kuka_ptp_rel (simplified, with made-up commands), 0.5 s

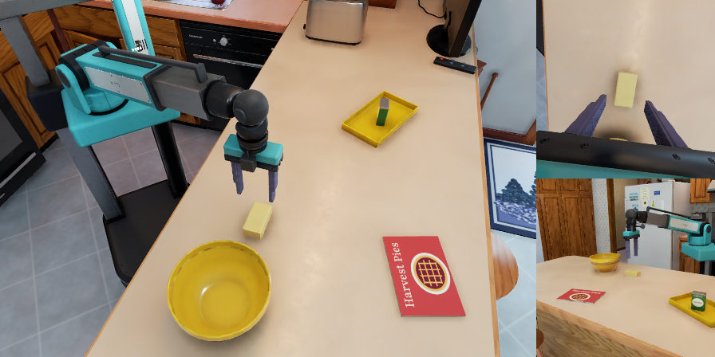R joints -25 102 157 0 -102 69, 652 274 142, 0 0 -100, 71 71 0, 76. Torso joints 663. Camera 1219 36 877, -60 29 -74, 45 89 -2

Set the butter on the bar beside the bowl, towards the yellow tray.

END
